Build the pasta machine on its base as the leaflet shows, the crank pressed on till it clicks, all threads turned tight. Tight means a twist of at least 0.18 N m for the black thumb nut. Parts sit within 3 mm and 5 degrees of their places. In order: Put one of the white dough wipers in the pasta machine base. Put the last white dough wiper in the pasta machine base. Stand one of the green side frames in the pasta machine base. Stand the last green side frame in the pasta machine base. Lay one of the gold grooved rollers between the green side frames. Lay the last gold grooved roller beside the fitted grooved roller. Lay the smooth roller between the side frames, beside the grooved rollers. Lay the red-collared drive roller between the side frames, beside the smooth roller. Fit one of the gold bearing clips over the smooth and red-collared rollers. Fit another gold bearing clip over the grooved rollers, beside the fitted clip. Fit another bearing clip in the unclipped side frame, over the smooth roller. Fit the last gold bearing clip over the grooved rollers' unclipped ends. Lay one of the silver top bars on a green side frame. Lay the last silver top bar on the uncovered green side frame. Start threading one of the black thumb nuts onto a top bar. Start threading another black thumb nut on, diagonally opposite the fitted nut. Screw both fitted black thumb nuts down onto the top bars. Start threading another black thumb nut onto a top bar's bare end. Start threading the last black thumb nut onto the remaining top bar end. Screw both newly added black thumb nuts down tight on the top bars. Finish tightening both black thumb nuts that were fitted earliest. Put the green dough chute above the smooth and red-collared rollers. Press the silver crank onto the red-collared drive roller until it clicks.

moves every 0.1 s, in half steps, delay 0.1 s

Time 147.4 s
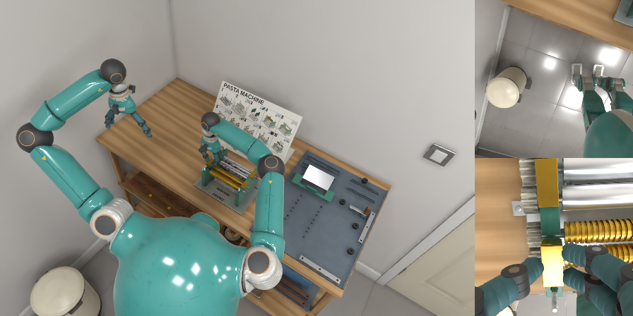C551 R490777468500600499584499445014t500483645i512514647m488514647e543718416 L421710447499600500595501470126t500575645i512426647m488426647e366687411

hold
R501504502
R501510502501498502500
R500514500
R500510500
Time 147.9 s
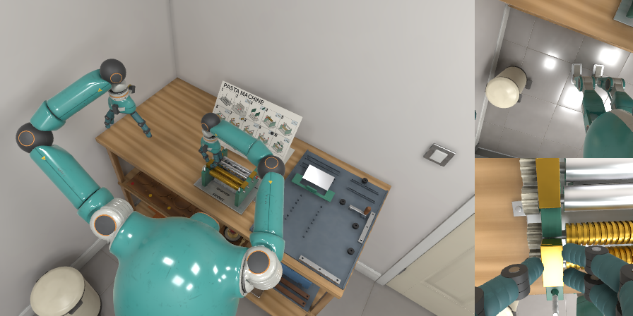C551 R490779468500600499584500446014t500483645i512514647m488514647e544719416 L421710447499600500595501470126t500575645i512426647m488426647e366687411

R500506500
hold
hold
hold
R502504499m500496499
R502510499498500501500t500505499i500497499m500497500
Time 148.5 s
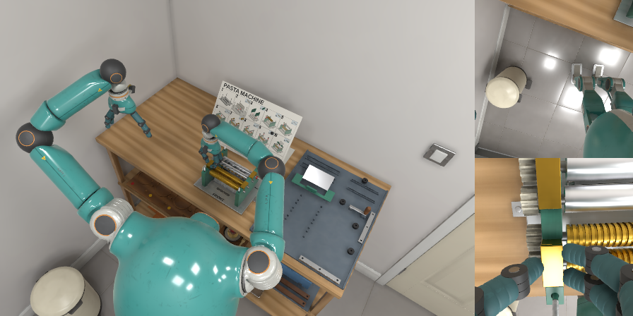C551 R490780468500600500584500446014t500483645i512514647m488514647e544720416 L421710447499600500595501470126t500575645i512426647m488426647e366687411

R502514499t500504499
R500514500
hold
hold
Rt500503499i500498499
R500502500m500497499
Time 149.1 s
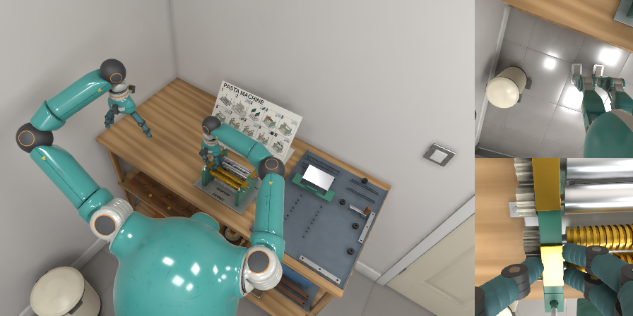C551 R490783468499600499584500446015t500483646i512515646m488514647e544721416 L421710447499600500595501470126t500575645i512426647m488426647e366687411

Rm500498499
Rt500501500i500499500m500499500
Rt500499500i500501500m500501500
Rt500498500i500502500m500502500
Rt500497500i500504500m500504500
Rt500496500i500505500m500505500
Rt500496499m500506499
Rt500499499i500503500m500504499
hold
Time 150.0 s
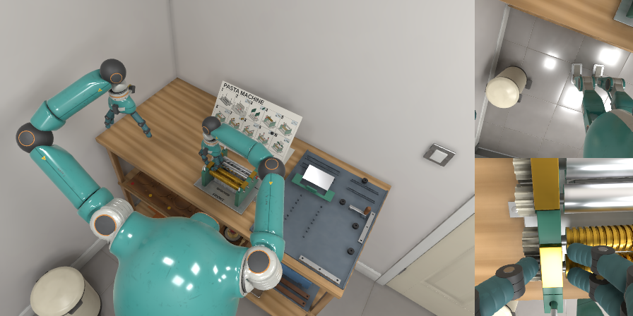C551 R490783468499600499584500446025t500478646i512520647m488520647e544722416 L421710447499600500595501470126t500575645i512426647m488426647e366687411

hold
R500494500m500499500
R500468500m500499500
R503440498
R521428492
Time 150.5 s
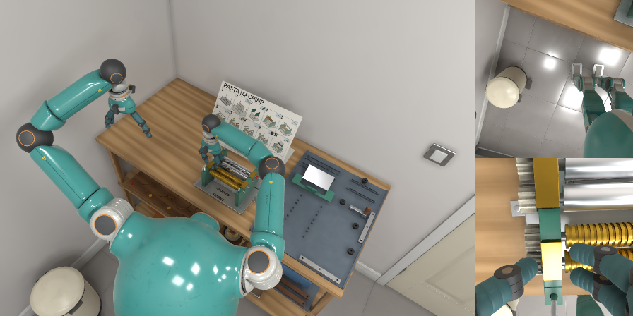C551 R491776468499600499584500446026t500478645i512521647m488521647e544718416 L421710447499600500595501470126t500575645i512426647m488426647e366687411

R543438486
R572470475
R594502469
R605520465
R603522466
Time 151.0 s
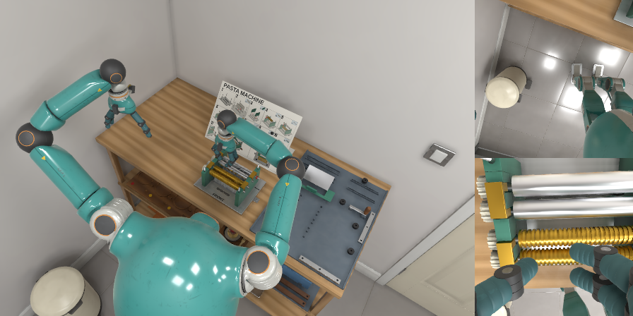C551 R510770461499600499584500446026t500478645i512521647m488521647e565714410 L421710448499600500595501470126t500575645i512426647m488426647e366687411

R603520466
R601518467e584502449
R603520466
R603520466
R603520466
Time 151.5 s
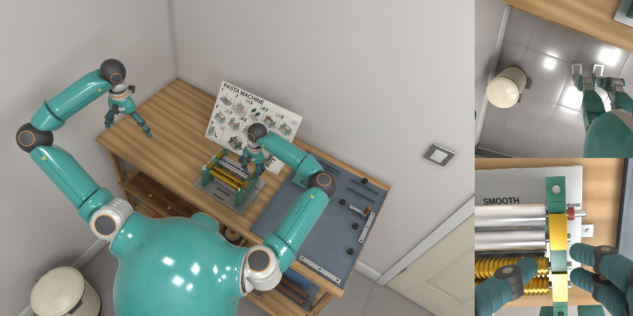C551 R535775453499600499584500446026t500478645i512521647m488521647e583716399 L421710447499600500595501470126t500575645i512426647m488426647e366687411

R603520466501500497500
R603520466
R603520466
R603520466
R603520466e540500431
